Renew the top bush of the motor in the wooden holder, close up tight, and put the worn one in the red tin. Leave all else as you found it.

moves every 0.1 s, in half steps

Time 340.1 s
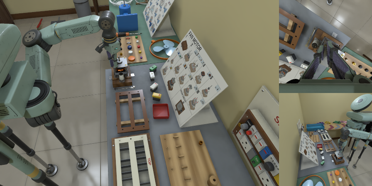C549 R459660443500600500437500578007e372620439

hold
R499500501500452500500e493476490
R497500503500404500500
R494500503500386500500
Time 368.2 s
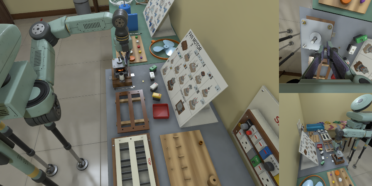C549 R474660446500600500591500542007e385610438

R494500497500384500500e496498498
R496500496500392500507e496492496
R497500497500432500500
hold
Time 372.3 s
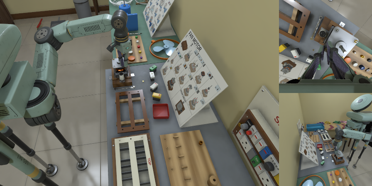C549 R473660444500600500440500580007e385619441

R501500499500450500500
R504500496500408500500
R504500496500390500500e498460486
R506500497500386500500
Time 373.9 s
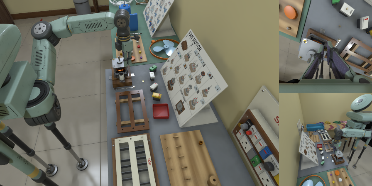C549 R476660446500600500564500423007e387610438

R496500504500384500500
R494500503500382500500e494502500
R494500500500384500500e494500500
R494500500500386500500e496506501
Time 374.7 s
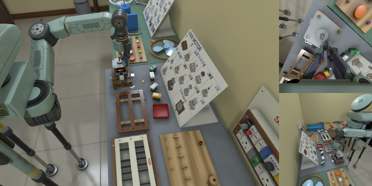C549 R473660446501600500565500576007e384610438

R497500497499432501500
R499500499499474501500
hold
hold
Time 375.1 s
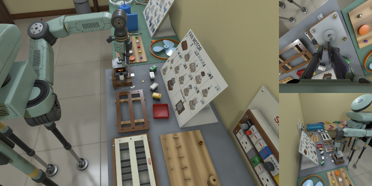C549 R473660445500600500538500592014e384609437

hold
R503500503500550500500
R504500504500598500500e506538516
R504500504500614500500
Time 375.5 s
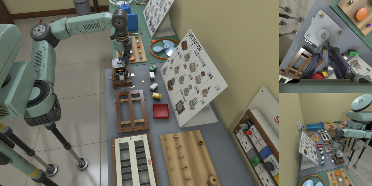C549 R474660446500600500576500565014e385613439

R504500504500616500500
R506500503500616500500
R507500502500618500500e508506503
R507500499500616500500
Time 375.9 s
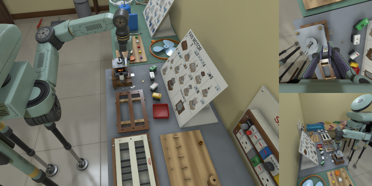C549 R475659446500600500599500484014e387618441

R506500497501614499500e503498500
R506502497500616500500e501494499
R504500496500616500500
R503500494500614500500e501498499
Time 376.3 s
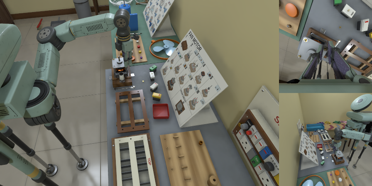C549 R476660445500600500550500414014e388619442

R503500494500614500500
R500498494500616500500e500500500
R500500494499618499500e496494498
R497500494500614500500
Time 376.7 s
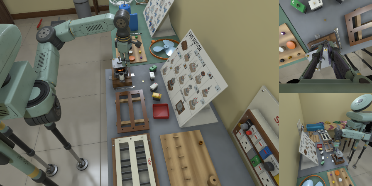C549 R476660444500600500476500403014e388618441

R497500494500614500500e499496499
R496502496500616500500
R494500497500616500500e493498498
R494500497500612500500e494492497
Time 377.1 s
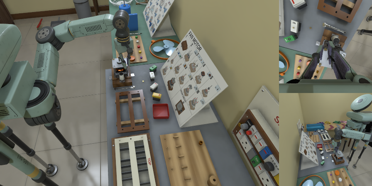C549 R475660443500600500406500465014e387618441

R494500497500614500500e494500500
R494500500500616500500e493498498
R494500503500614500500
R494500503500614500500e494502500
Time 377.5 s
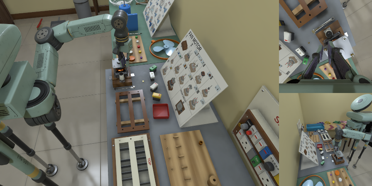C549 R474660443500600500413500550014e386619441

R496500504500606500492e496496498
R497498503500566500500
R500500500500524500500
hold
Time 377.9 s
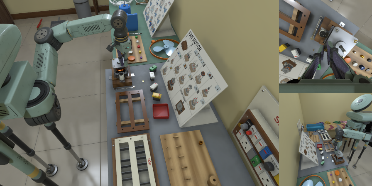C549 R473659444500600500440500580008e385619441

hold
R500500500500498500497
R500500500500492500500
R501500499500452500500
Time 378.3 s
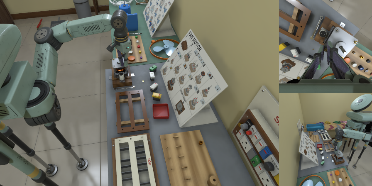C549 R473659444500600500435500576007e385619441

R504500496499408501500e498466489
R506500497499388501500
R506500497500386500500
R506500500500384500500e502476490
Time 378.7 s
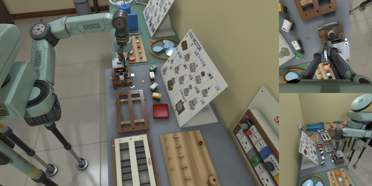C549 R475659443500600500400500502007e385611438

R506500500500386500500e506492497
R506500503500386500500e506498500
R506500503500384500500e506504503
R504500504500386500500
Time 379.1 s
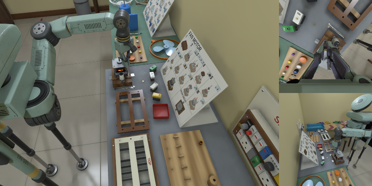C549 R476659444500600500434500425007e386610438

R503500506500384500500e503500500
R503500506500384500500e503500500
R500500506500386500500e503508503
R500500506501386501500
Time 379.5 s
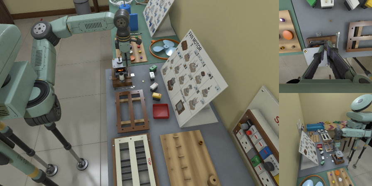C549 R476659445500600500515499401007e387610438

R497500506500386500500e499502501
R497500506500386500500e496502501
R496500504500386500500e497506503
R494500503501382501500e496498498
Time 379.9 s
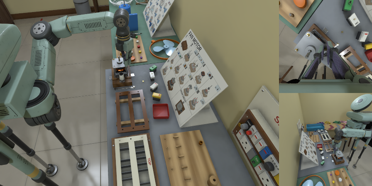C549 R476659446500600500579500439007e386610438

R494500503500384500500e496506501
R494500500500386500500e496498498
R494500500500384500500e496498498
R494500497500384500500e496496498
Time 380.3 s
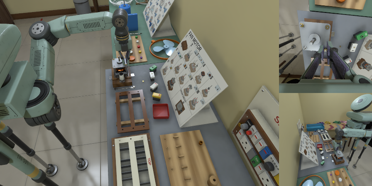C549 R474659446500600500595500532007e385610438

R494500497500386500500e497502500
R496500496499386501500e497500500
R496500496499392501507e499498499
R497500497500434500500
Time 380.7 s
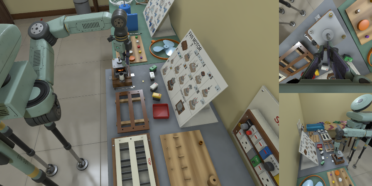C549 R473659445500600500543500590011e384610438

R500500500500476500500
hold
R500500500500508500500
R501500501500548500500e504522510
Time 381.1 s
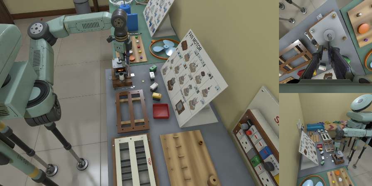C549 R473659445500600500545500590014e384609437

R503500503500588500500
R504502504500608500500
R504500504500610500500
R506500503500610500500
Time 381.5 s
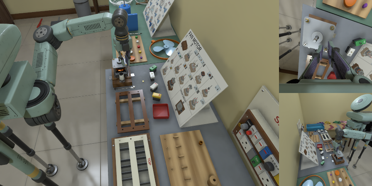C549 R474659446500600499595500531014e385617441

R507500502500612500500e508508503
R507500499500612500500
R506500497501612499500e508506503
R506502497501612499500e501492499
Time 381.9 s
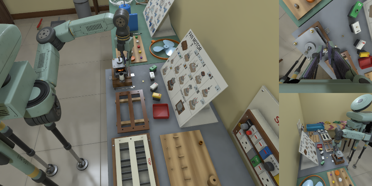C549 R476659446500600500586500449014e387619442

R503500497500602500492
R501498499500564500500
R501500499
hold
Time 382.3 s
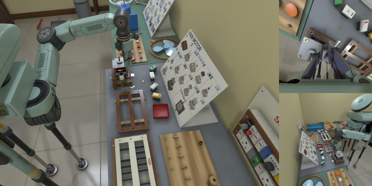C549 R476659446500600500560500420014e388619442

hold
hold
hold
hold
